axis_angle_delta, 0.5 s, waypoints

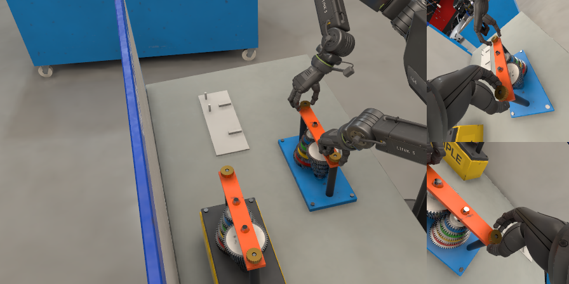R 431 -109 173, -1 0 -100, 99 12 -2, 35, tips 12 15 104, 20 63 105, 5 63 105, -8 35 50, -18 35 44. L 433 114 172, 0 2 -100, -31 95 2, 36, tips 14 -16 104, 20 -64 105, 6 -66 105, -8 -34 50, -18 -33 45. Base. Camera 847 862 1047, -10 -71 -70, -97 21 -8

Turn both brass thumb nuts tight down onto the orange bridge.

right position: 0.1 -0.2 0.1; rotation: 0.01 0.00 1.00 60.9; gripper: 3.6; thumb: 0.0 -0.1 0.0; index: 0.0 0.1 0.0; middle: 0.0 0.0 0.0; ring: 0.0 -0.1 0.5; little: 0.1 -0.2 0.6
left position: -0.1 -0.2 0.2; rotation: -0.01 -0.01 1.00 62.3; gripper: 3.6; thumb: -0.2 0.1 0.0; index: 0.0 0.1 0.0; middle: -0.1 0.2 0.0; ring: 0.0 0.0 0.4; little: 0.0 0.0 0.4
base: 0.0 0.0 0.0
